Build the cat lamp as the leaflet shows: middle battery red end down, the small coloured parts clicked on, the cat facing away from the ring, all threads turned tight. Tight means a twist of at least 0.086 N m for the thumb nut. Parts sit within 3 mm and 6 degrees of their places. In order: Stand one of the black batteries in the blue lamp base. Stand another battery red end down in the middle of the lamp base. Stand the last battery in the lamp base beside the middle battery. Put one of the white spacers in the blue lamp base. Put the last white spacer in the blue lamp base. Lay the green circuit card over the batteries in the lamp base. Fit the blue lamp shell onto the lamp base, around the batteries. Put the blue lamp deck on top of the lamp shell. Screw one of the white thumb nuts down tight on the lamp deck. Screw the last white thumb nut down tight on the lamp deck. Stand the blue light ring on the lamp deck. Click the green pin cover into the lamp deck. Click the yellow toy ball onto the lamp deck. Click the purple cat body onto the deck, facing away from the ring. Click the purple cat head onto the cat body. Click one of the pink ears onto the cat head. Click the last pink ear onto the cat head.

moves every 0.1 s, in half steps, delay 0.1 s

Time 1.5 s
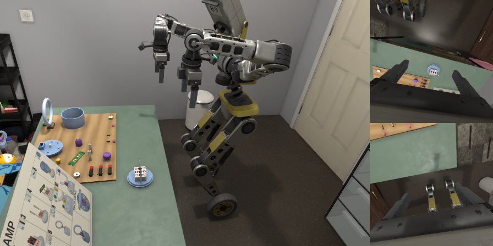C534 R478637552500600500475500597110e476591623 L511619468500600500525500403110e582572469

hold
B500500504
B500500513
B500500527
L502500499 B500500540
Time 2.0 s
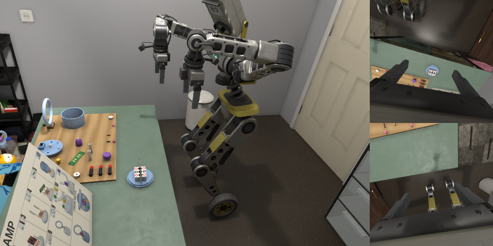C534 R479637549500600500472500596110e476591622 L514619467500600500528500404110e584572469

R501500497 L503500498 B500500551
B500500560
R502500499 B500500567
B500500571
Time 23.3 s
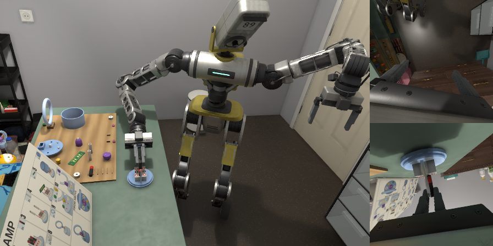C534 R470679442520531407598500521013e436656561 L632619441500600500598500479110e663572505

hold
hold
hold
R500508500
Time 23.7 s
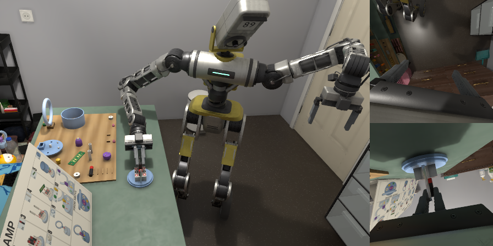C534 R470681442520530407598501521013e438658562 L632619441500600500598500479110e663572505

R500514500
R500518500e512514504
R500520500e514516503
R500516500e511512502
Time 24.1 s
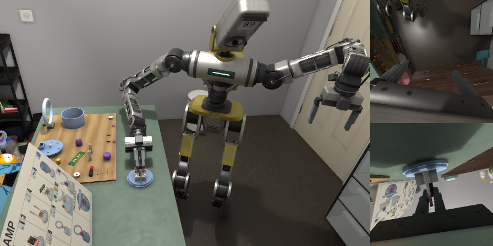C534 R470684442520530407598501521013e439660562 L632619441500600500598500479110e664572505

R500510500e508508502
Re504504502
hold
hold
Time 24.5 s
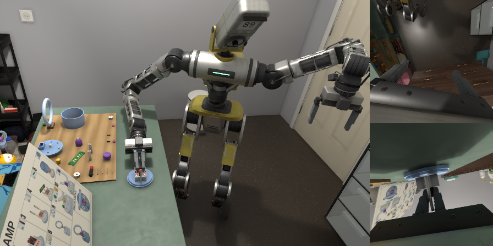C534 R470686442520530407598501521013e441662563 L632619441500600500598500479110e664572505

R500502500502500499510
R500502500502500499507
hold
hold
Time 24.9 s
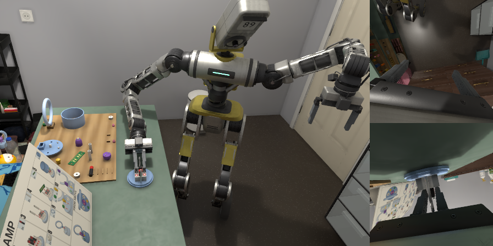C534 R470686442520531407598500521020e441662562 L632619441500600500598500479110e664572505

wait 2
R500492500
R498480501
R496460500503500501500e497496502
R489446498507500503507e491490497
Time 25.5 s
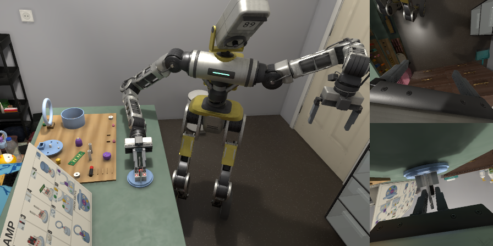C534 R470684442520531407598500521020e440661563 L632619441500600500598500479110e664572505

R465454497518500505500
R434470497529502508500
R407496503539502508500
R388516511541502509500
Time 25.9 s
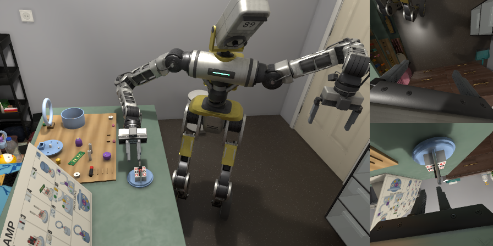C534 R462675441518543412598501520027e432651559 L632619441500600500598500479110e664572505

R379528516539502508500
R385534517537500505500
R397534517533500503500
R413530516527500504500
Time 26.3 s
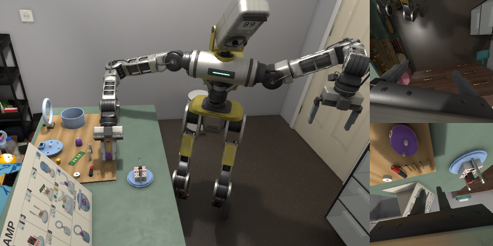C534 R437680444514568428598501520027e425634555 L632619441500600500598500479110e664572505

R435528514519498504500
R455524508513500501500
R478520502507500500500
R494514502
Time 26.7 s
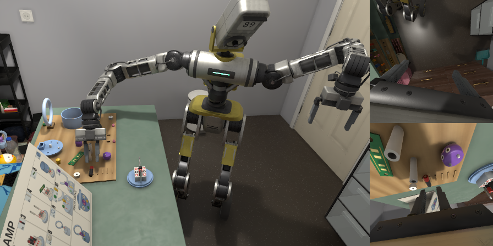C534 R421686447513579440598500521027e425637551 L632619441500600500598500479110e664572505

R500508500
hold
hold
hold
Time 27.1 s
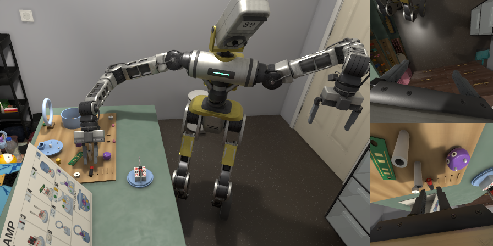C534 R421688447513580441598500521027e426638550 L632619441500600500598500479110e664572505

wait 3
R500508500
R500516500501502502500
R500524500
R500526500500500500500
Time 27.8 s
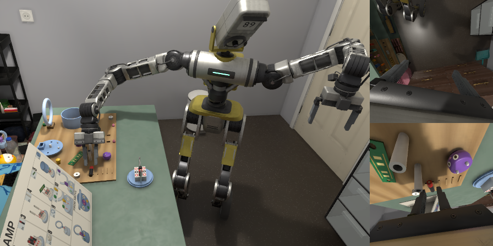C534 R421691447512580441598500520027e426638550 L632619441500600500598500479110e664572505

R500522500
R500514500
hold
hold
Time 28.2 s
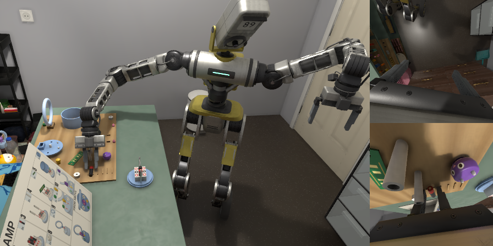C534 R420695447512580441598500520027e427640550 L632619441500600500598500479110e664572505

R500500500500500500473
hold
hold
hold
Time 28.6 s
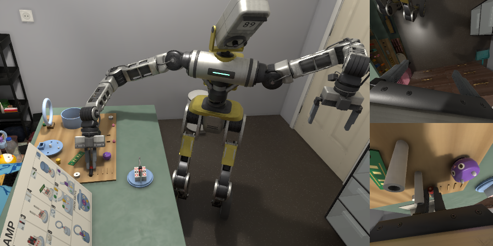C534 R420695447512580441598500520013e427640550 L632619441500600500598500479110e664572505

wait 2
R500492500
R502482499499496503500
R514470496494480516500
R532462491489460531500
R550458489487444542500
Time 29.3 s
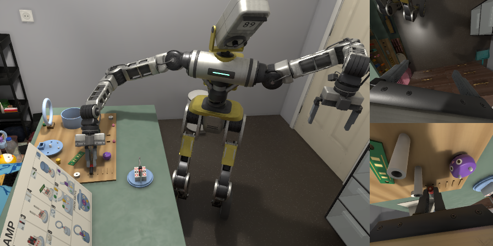C534 R422691447512579440596506527013e426639550 L632619441500600500598500479110e664572505

R562460489484436549500
R567462490483434551500
R567464490483434554500
R568466491483434554500
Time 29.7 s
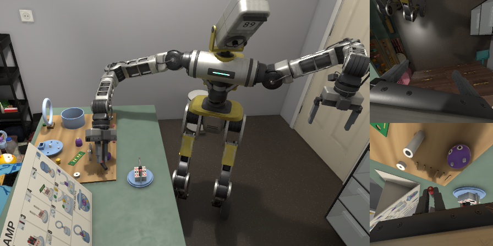C534 R434682444512576437566541563013e425635551 L632619441500600500598500479110e664572505

R568470494483436554500
R564472496481436555500
R563476497482436557500
R558480501482438557500
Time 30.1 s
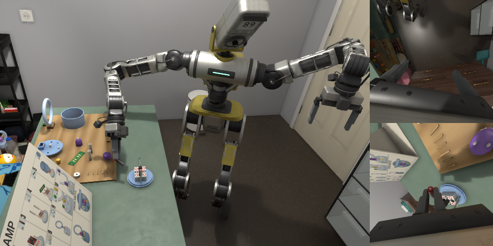C534 R449675443513573432507567574013e425634550 L632619441500600500598500479110e663572505

R554486503480440558500
R548490505481440560500
R545494507481440560500
R539498508481442560500
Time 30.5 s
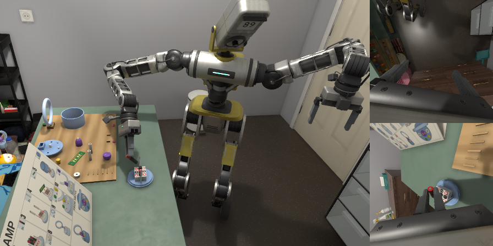C534 R461672444513568428445565552013e425634549 L632619441500600500598500479110e663572505

R532502508480444561500
R523508509481444562500
R517516511481444562500
R507522507481452555500
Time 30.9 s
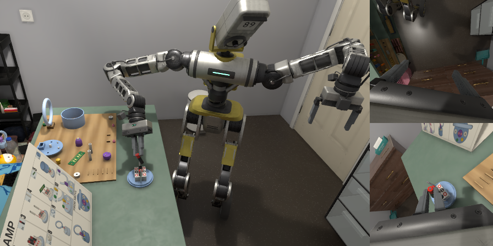C534 R468672446515564424406533510013e424633550 L632619441500600500598500479110e663572505

R500526504483462544500
R497524502491478527500
R498516501
R500508500
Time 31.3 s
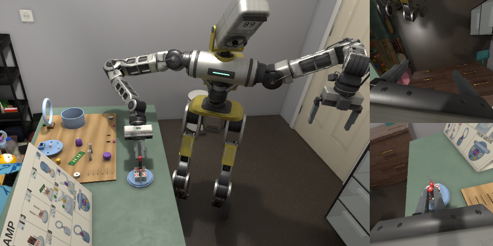C534 R469677447516560422402500480013e424632551 L632619441500600500598500479110e664572505

hold
hold
hold
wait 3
R500504500502500499500
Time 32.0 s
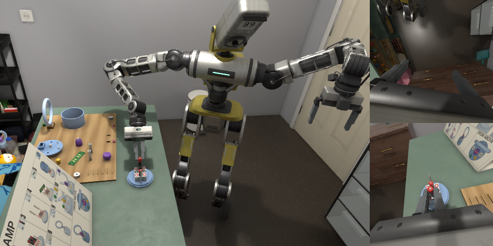C534 R469678447516560422402500480013e424633551 L632619441500600500598500479110e664572505

R500510500503500498500
R500514500
R500514500
hold
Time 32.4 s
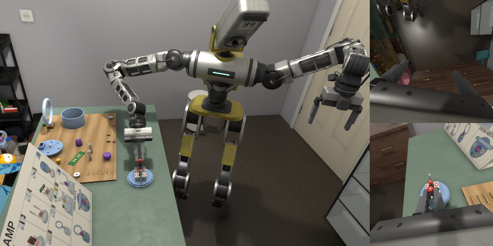C534 R469681447517561423402501480013e424634551 L632619441500600500598500479110e664572505

hold
R500500500
hold
R500502500
R500506500
R500512500
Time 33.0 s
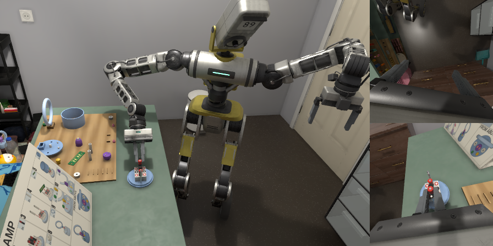C534 R469682447517561423402501480013e425634551 L632619441500600500598500479110e664572505

R498518501
R498520501
R500516500
R502510499
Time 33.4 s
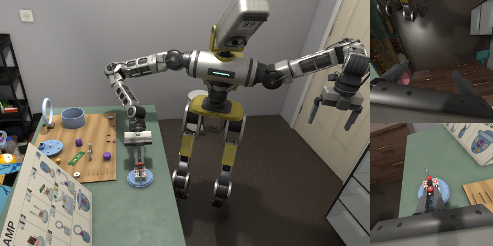C534 R469685447517561423402501480013e425636551 L632619441500600500598500479110e664572505

hold
hold
R500502500500500500510
R501502502500500500507
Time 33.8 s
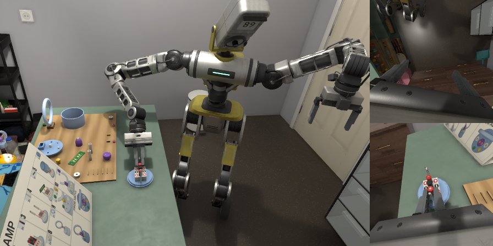C534 R469686447517561422402501480013e425637551 L632619441500600500598500479110e664572505

R500502500
hold
hold
hold
R500490500
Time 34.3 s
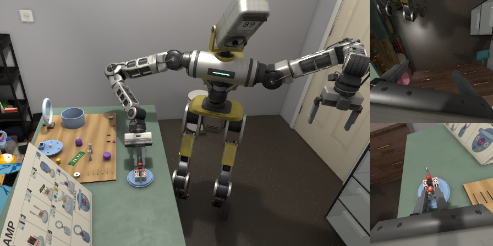C534 R469686447517561422402501480020e425637551 L632619441500600500598500479110e664572505

R498480501502500499500
R497460502506504498500
R493444507514510496500
R474442519528520491500
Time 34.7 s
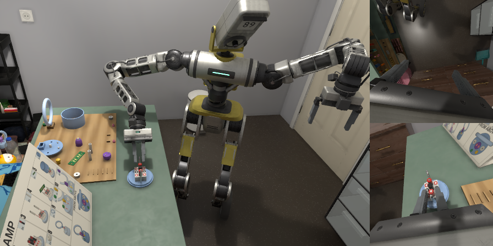C534 R469680447516563424402503482020e425634551 L632619441500600500598500479110e664572505

R452452533540528488505
R426472543544534491500
R402492551544536491500
R392506554539536494500
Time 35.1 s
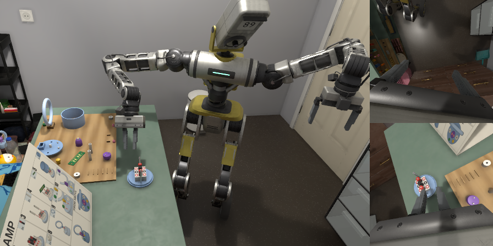C534 R456671455506582443401512507025e423626551 L632619441500600500598500479110e664572505

R391514552534534497500
R388522548531530499500
R391524545527528501500
R402520540523526502500
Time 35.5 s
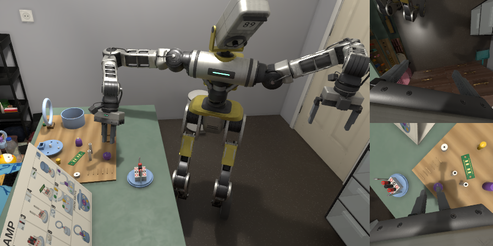C534 R431675466497594465406509533025e422619556 L632619441500600500598500479110e664572505

R415516534521524503500
R434512524517520504500
R455510515512514504500
R477512508507508503500
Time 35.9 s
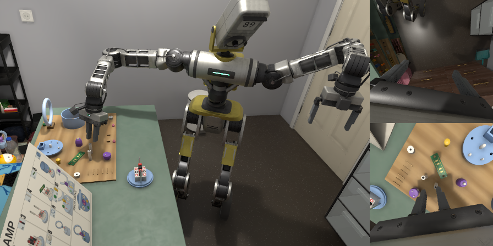C534 R415678472491598480413502549025e422619556 L632619441500600500598500479110e664572505

R492512503
R500508500
hold
hold
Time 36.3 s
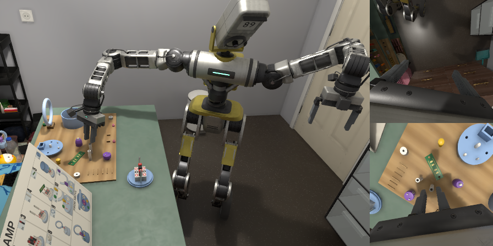C534 R413680473489598482414500551025e422620555 L632619441500600500598500479110e664572505

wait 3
R499510498
R499522498
R500532500
R500534500
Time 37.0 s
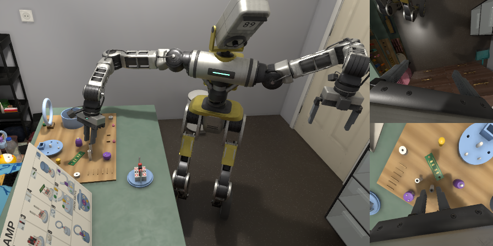C534 R413682473489598482414500551025e422621555 L632619441500600500598500479110e664572505

R500526500
R500516500
hold
R500502500
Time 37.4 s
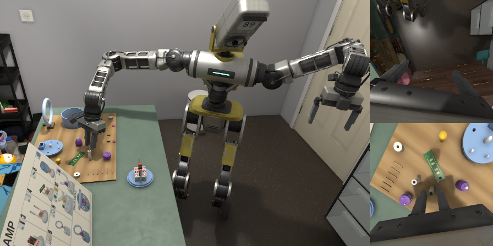C534 R413688473489598482414500551025e422623554 L632619441500600500598500479110e664572505

R502500499500500500475
hold
R500500500
hold
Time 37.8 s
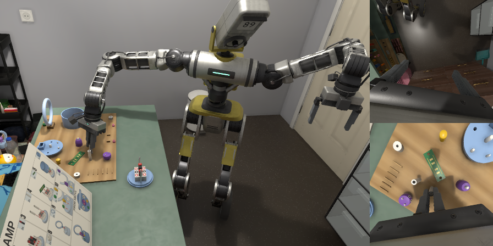C534 R413688473489598482414500551011e422623554 L632619441500600500598500479110e664572505

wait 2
R500490500
R500478500
R505460497500496500500
R518446491502492499500
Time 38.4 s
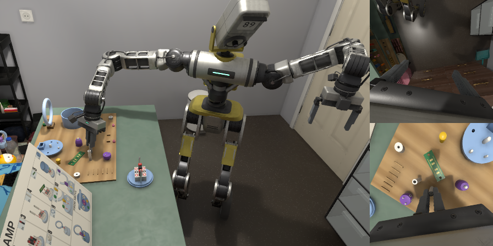C534 R413686473489598482414500551011e422622554 L632619441500600500598500479110e664572505

R556448476502476499500
R595458460502458499500
R615464454502450499500
R619466452502450499500
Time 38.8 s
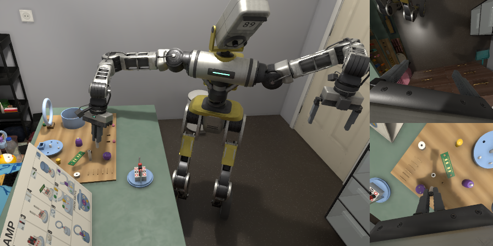C534 R425675468493598481406500534011e422624550 L632619441500600500598500479110e664572505

R619466452500454500500
R618466454499458498500
R609470458499462498500
R596478461498466501500
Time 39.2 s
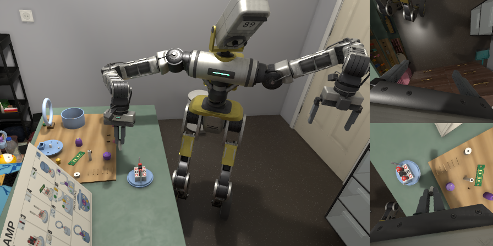C534 R451668458501598480400500499011e426632534 L632619441500600500598500479110e663572505

R571496470498476501500
R547510481499486498500
R523516492499494498500
R506516498
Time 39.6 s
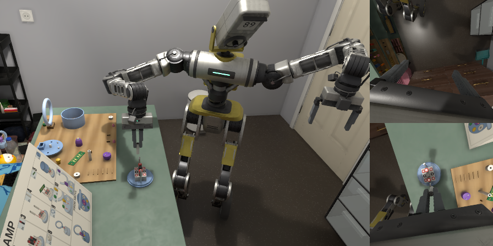C534 R467666451504598480402500480011e431636521 L632619441500600500598500479110e663572505

hold
R499502498500500500500
hold
R500500500
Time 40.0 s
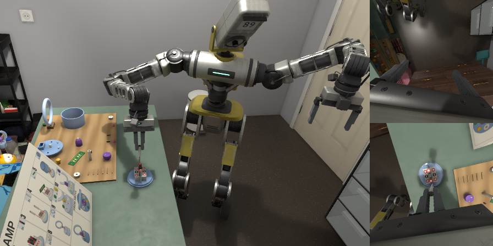C534 R468668451504598480402500480011e431636521 L632619441500600500598500479110e664572505

hold
hold
hold
R498500501
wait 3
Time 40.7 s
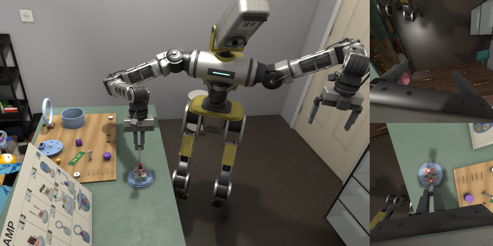C534 R468668451504598480402500480011e431636522 L632619441500600500598500479110e664572505

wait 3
R501504502
R501510502
R500514500
R500516500
hold
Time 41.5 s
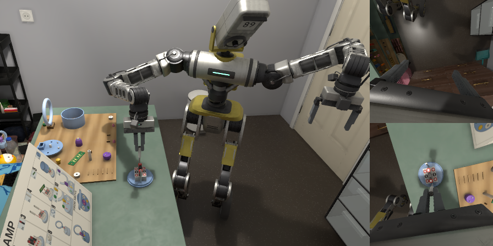C534 R468670451504598480402500480011e431637522 L632619441500600500598500479110e664572505

R500504500
hold
hold
R500514500
R500528500
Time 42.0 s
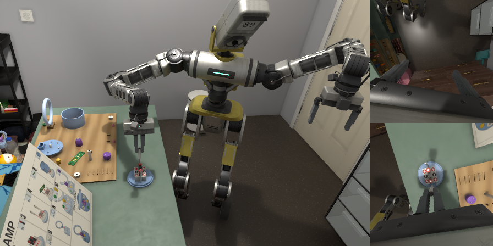C534 R468671451504598480402500480011e431637522 L632619441500600500598500479110e664572505

R500540500
R500546500
R500548500
R500544500
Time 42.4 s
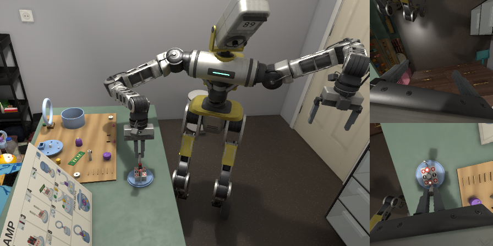C534 R468679451504598480402500480011e431640524 L632619441500600500598500479110e664572505

R500532500
R500520500
R501510502
hold
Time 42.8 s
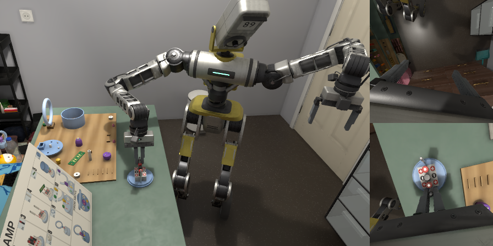C534 R468687451504598480402500480011e432642525 L632619441500600500598500479110e664572505

hold
R500502500500500500510
R500502500500500500507
hold
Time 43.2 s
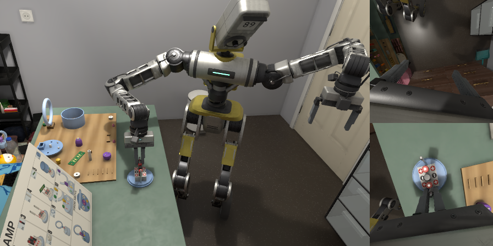C534 R468687451504598480402500480021e432642525 L632619441500600500598500479110e664572505

hold
hold
hold
R500490500
R500478500
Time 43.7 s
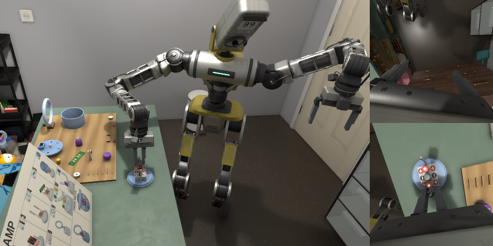C534 R468687451504598480402500480018e432642525 L632619441500600500598500479110e664572505

R496456500503506498500
R489438502507516496507
R464444507515538490500
R433464515523558488500
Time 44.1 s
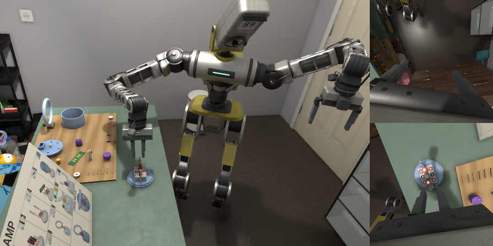C534 R466677451505598483401503489025e431639524 L632619441500600500598500479110e664572505

R403488520527566487500
R385508525528566489500
R377516527526560493500
R377516527526554495500
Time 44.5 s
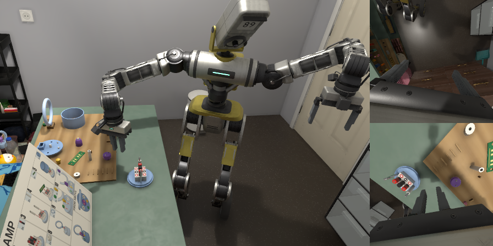C534 R444675456510600500408509539025e429635526 L632619441500600500598500479110e664572505

R387512523522546498500
R399510520519536500500
R421510518514526500500
R445510511510518501500
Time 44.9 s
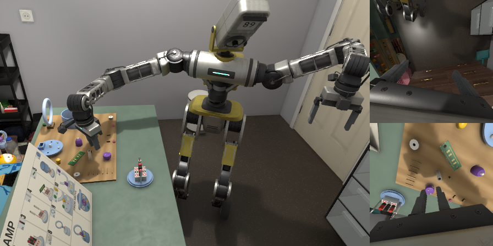C534 R420678461515598512426503567025e428632525 L632619441500600500598500479110e664572505

R472512504507508503500
R491512501
R500510500
R500504500
